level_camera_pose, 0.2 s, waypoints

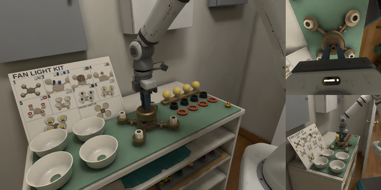R -11 322 575, 0 100 0, 47 0 -88, 21. Base. Camera 429, -3 43 90, 100 7 0
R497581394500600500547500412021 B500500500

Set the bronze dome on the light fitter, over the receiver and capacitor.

R497583394500600500547500412000
